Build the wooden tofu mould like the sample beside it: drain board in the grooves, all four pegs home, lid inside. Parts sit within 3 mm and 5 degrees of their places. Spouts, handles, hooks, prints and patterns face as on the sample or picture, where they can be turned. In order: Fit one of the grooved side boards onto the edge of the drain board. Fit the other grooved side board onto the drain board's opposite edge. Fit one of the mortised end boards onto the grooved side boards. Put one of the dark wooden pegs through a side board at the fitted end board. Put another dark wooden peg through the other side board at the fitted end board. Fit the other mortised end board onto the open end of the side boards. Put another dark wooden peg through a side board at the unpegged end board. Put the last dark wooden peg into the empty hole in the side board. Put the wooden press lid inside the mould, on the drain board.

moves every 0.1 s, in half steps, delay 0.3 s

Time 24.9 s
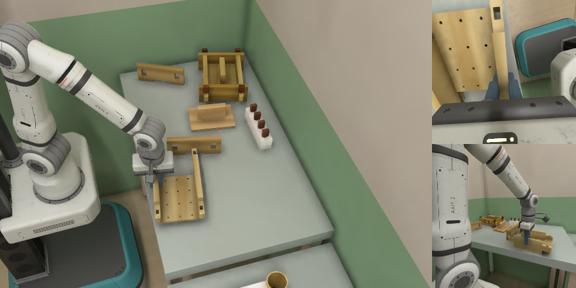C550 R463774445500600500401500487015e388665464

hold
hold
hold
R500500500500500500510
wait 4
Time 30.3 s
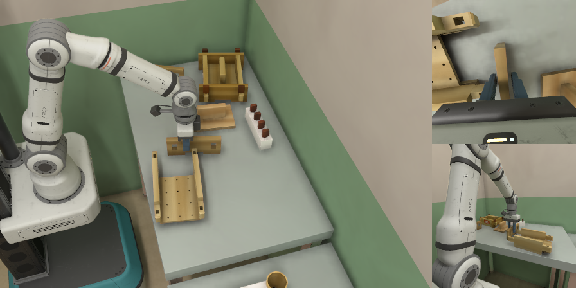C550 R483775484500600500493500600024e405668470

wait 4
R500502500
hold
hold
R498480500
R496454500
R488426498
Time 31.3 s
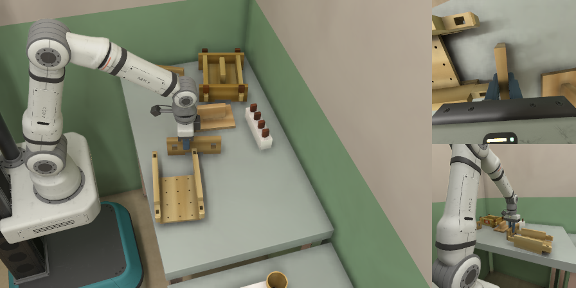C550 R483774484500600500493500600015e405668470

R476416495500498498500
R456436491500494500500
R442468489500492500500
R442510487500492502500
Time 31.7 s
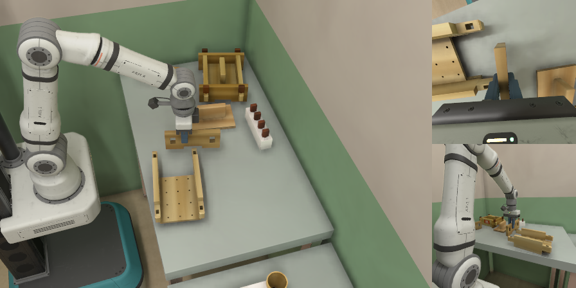C550 R482764483500600500493500600015e400667469

R450538489
R466556493
R482554498498498500500
R494534500
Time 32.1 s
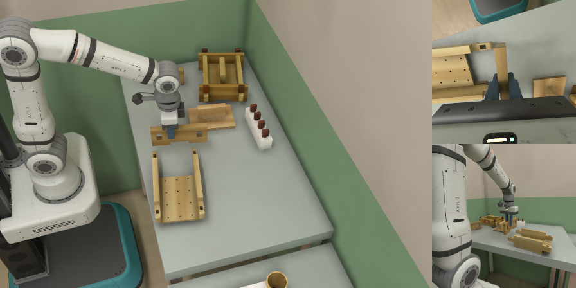C550 R471760481500600500488500599015e387665467

R500512500
hold
hold
hold
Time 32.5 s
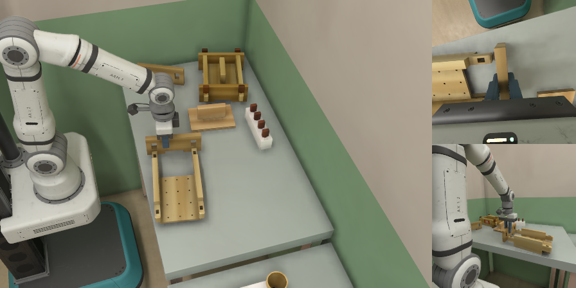C550 R468769481500600499487501599015e388665467

hold
R500516496
R500530490
R500530488
R502516490
R502508490
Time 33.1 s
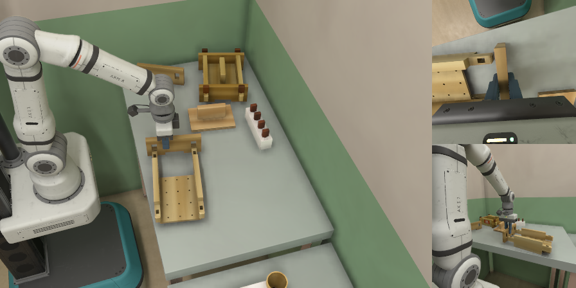C550 R468771480500600500487501599015e389665467

R502502486
R500502482
R501502480
R503502478
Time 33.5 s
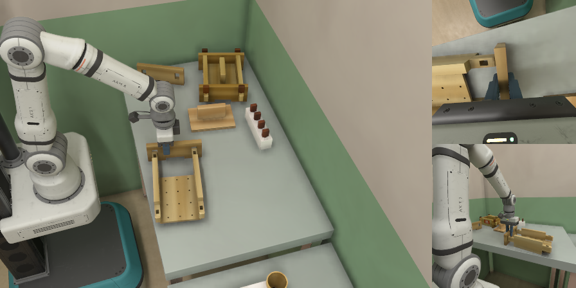C550 R468775478500600500487500599015e391665468

R503502476
R503502476
R503502476
R503502476
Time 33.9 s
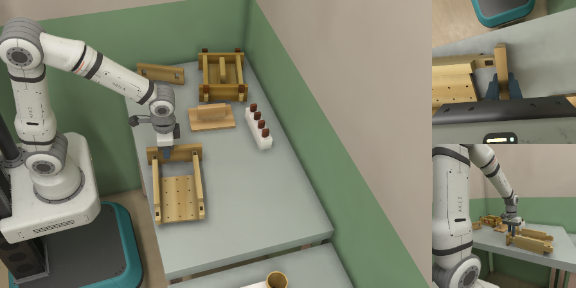C550 R469775474500600500487500599015e391665467

R503502478
R503502480
R502502484
R502502484
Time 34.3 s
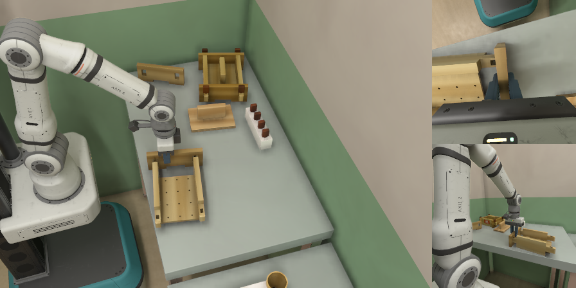C550 R469775469500600500487500599015e391665466

R502502486
R502502486
R500502488
R500502486
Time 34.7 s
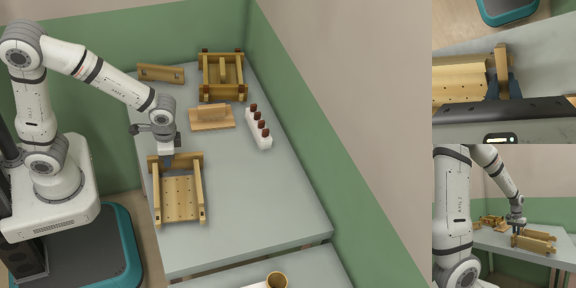C550 R470775465500600500487500599015e392665466

R500502486
R502502488
R502502488
R502502486
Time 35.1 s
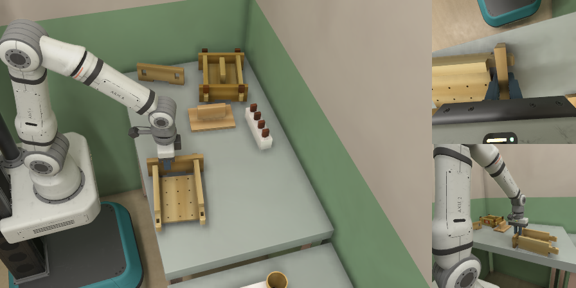C550 R470774463500600500487500599015e392665465

R502502486
R502502488
R502502488
R502502486
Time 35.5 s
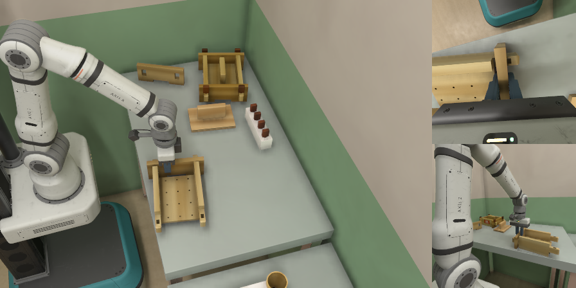C550 R470774460500600500487500599015e392665465

R500502486
R500502486
R500502488
R502502492
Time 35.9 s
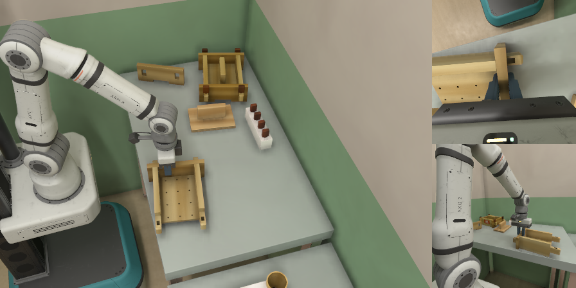C550 R471774458500600500487500599015e393665465

hold
hold
hold
R500500500
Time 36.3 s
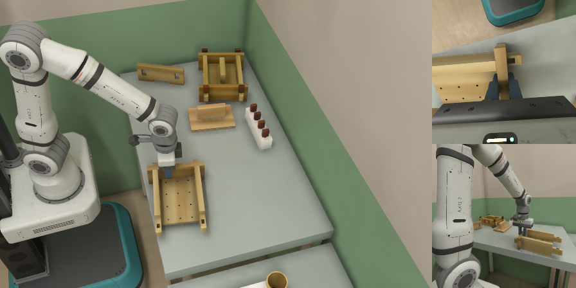C550 R471774456500600500487500599015e393665464

hold
hold
hold
R500500500500500500510
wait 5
R500478500500500500519
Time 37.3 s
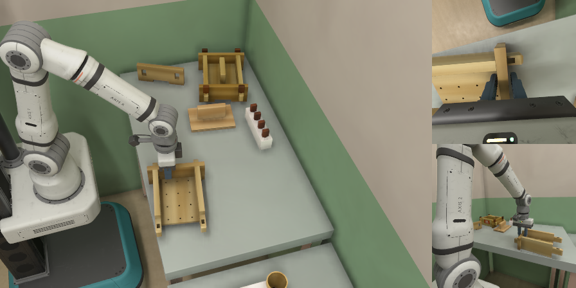C550 R471775456500600500487500599025e393665464

R504456502500502500500
R520438513500512500500
R537436525500522500500
R553446535500530500500
R561460542500536500500
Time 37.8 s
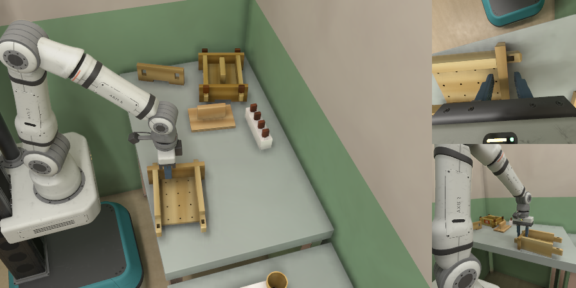C550 R471770456500600500487500599043e391665465

R567474546502538500500
R569482546502538500500
R569486546500538500500
R571490548500540498500
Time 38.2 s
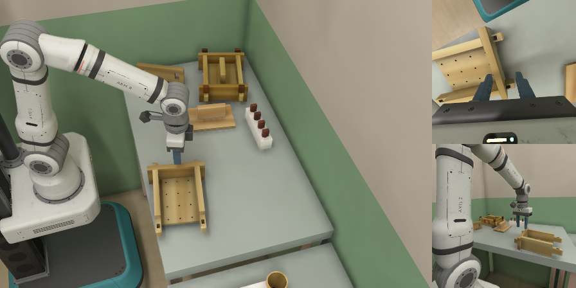C550 R481759462500600499507501600044e395665465

R571492548500540498500
R571496546500540498500
R571498548500538500500
R571500548502538500500
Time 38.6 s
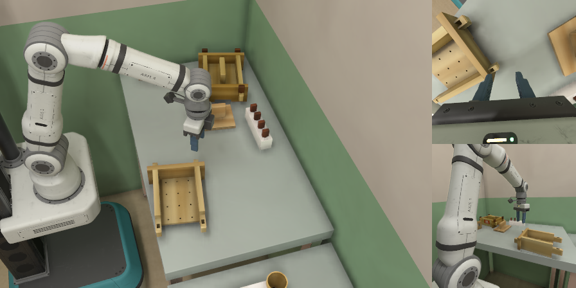C550 R495756472500600500534500594044e407668467

R571500548502538500500
R571502546500540498500
R571502548500540498500
R571502548500538498500
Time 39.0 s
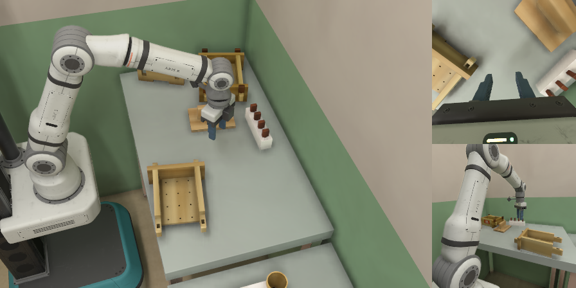C550 R509755482500600500559500581044e420673471

R571504548502538500500
R571508546500540500500
R569512546500540500500
R567514546500536498500
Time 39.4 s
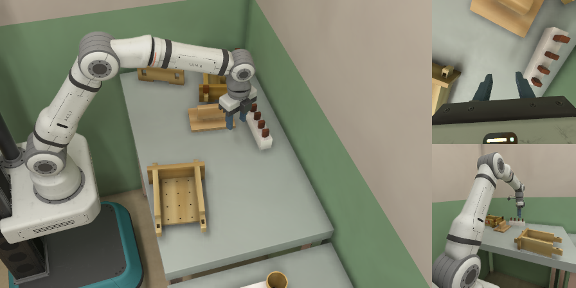C550 R524755492501600500579500561044e433681476

R555520537502528498500
R541524527500520500500
R522518515500510500500
hold
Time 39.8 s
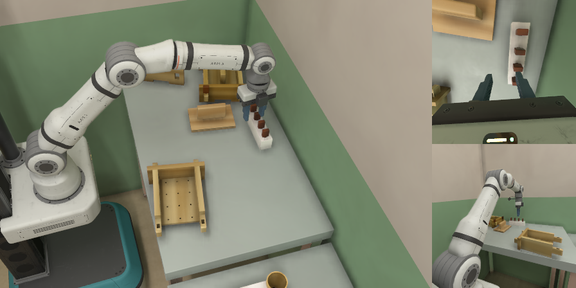C550 R538757501500600500593500537044e447693481

hold
hold
R500514500
R500526500
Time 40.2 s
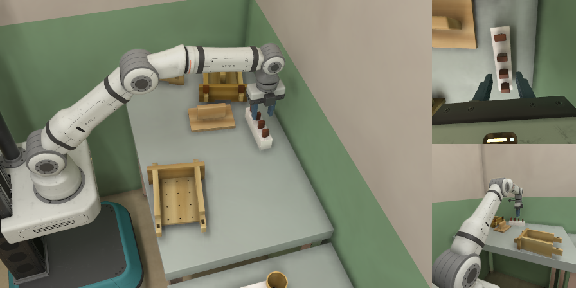C550 R543761505500600500596500529044e453699483

R500538500500502500500
R500540498500502500490
R498534498
R498524500
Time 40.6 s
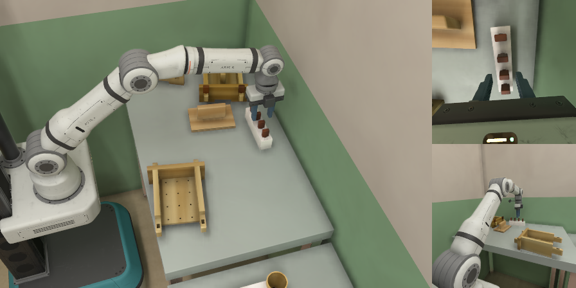C550 R543763505501600500596499529044e453699483

R500512500
R500504500
hold
R498498500500500500466
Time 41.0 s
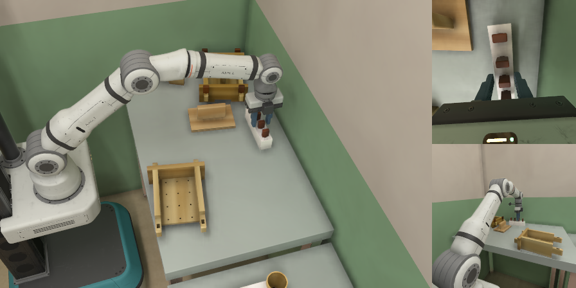C550 R543770505501600500596499528034e454700483

hold
hold
hold
hold
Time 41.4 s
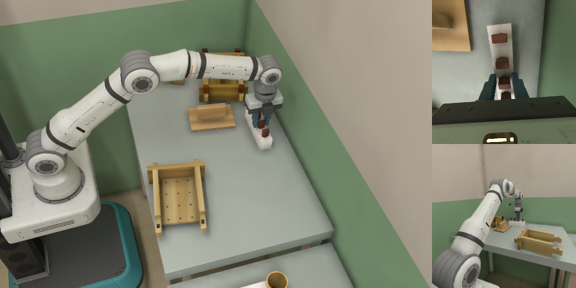C550 R543771505501600500596499528025e454700483

hold
R500478500
R500454500
R498436498
R490436492
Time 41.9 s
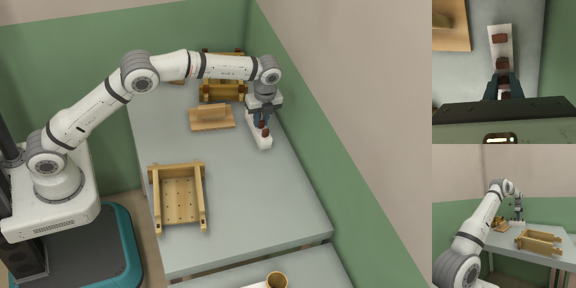C550 R543771505501600500596499528020e454700483

R467444473
R439454454500502500500
R418468440500506500500
R408480432500508500500
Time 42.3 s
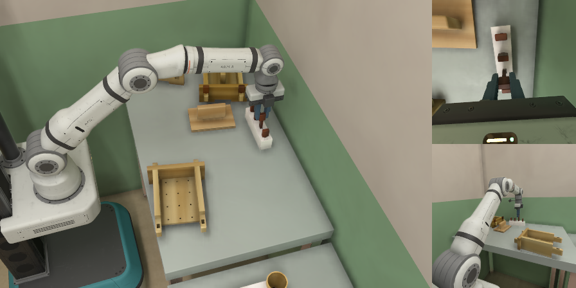C550 R543760504501600500596499528020e452698483

R406490428500510500500
R406494428500510500500
R406498428500510502500
R406500428500510502500
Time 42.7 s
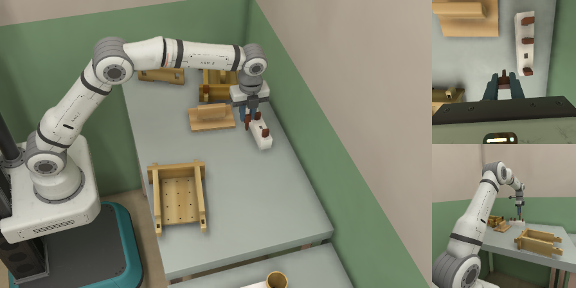C550 R528753493501600500597499525020e437683476

R406500430498510502500
R408498432498508500500
R423498442500506500500
R443498457500504502500
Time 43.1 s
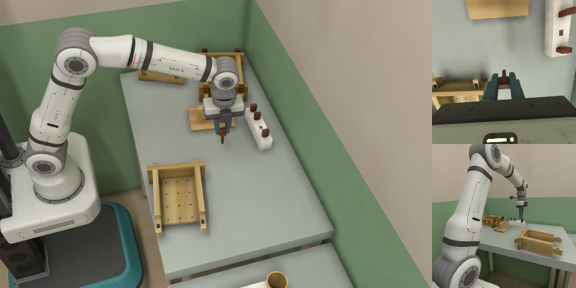C550 R509753478501600501598499518020e418672469

R471500477
R490500492
R500500500500502500500
R502500500
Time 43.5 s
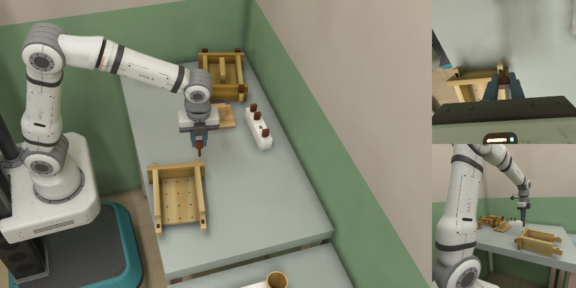C550 R493753466501600500599499513020e404667466

hold
hold
hold
R500518498496500498500
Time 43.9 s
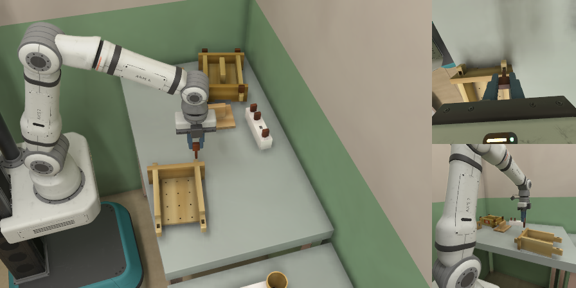C550 R492753465501600500599499512020e403667466

R500534496492500498500
R500534498
R500524498496500500500
R498522498
R498526500
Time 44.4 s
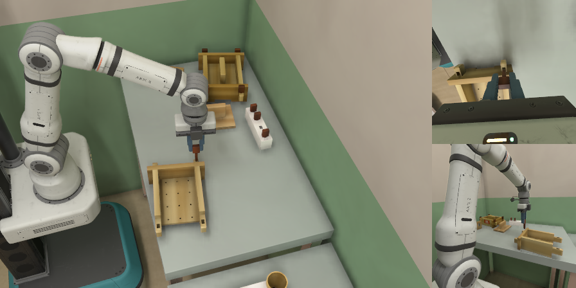C550 R492756465502600498599499512020e403667466

R500530500
R500536500
R500540500
R500540500
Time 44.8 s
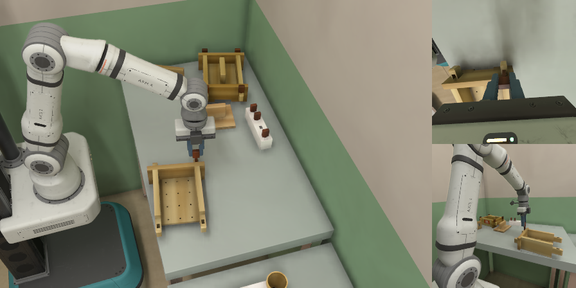C550 R492761464502600496599499512020e405668466

R500538500
R500534500
R500526500
R500526500
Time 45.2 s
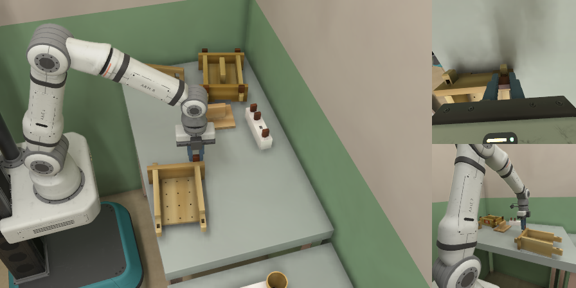C550 R492768464502600495599499512020e408668466

hold
hold
R500512498506500502500
R500502496510500502511
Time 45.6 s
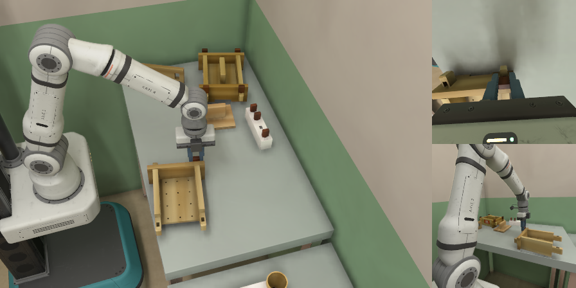C550 R492769464502600495599499512020e409669466

R500500496
R500500498
hold
R500498500
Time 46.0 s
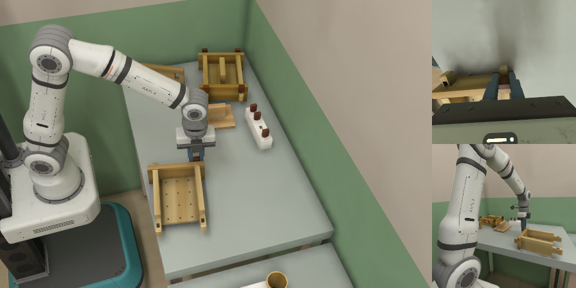C550 R492769464501600498599499512020e408669466

hold
hold
R500480500500500500513
R504462502
R520448511
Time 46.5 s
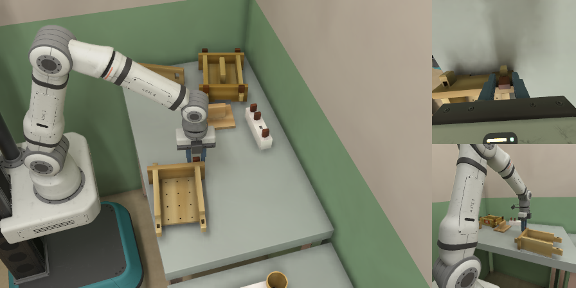C550 R492769464501600499599499512031e408669465

R539450523500498500500
R563460538500496500500
R581470546500492500500
R591482552500492500500
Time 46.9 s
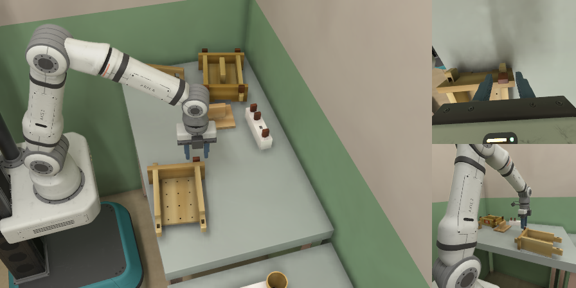C550 R493762465501600499599499512044e407668466

R593490554500490500500
R593496554502490500500
R593500552502490500500
R593504552500490498500
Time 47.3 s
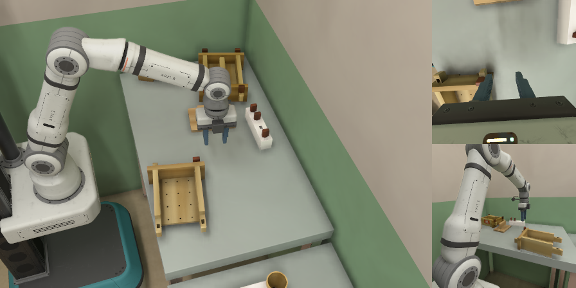C550 R508756473501600499599499516044e418672468

R593506552500490498500
R591512552500492500500
R585518548502494500500
R565526538
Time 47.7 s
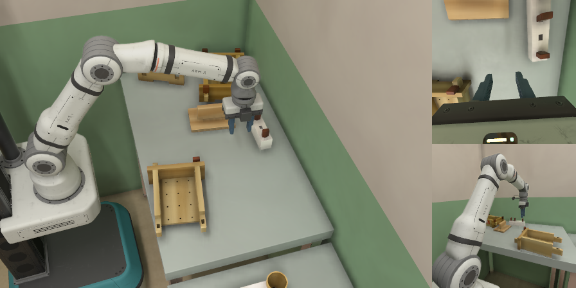C550 R527755485501600500597500523044e436682473

R541526523500498498500
R518518510500498498500
hold
hold
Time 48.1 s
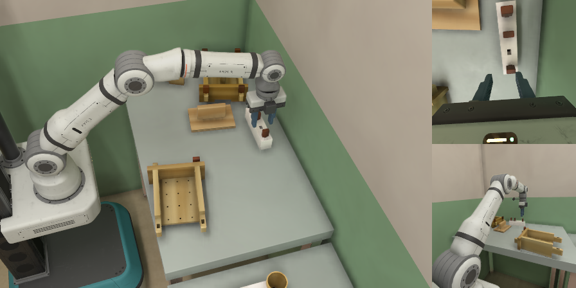C550 R544759494500600500596500528044e452697478

hold
R500512500
R500526500
R500538500
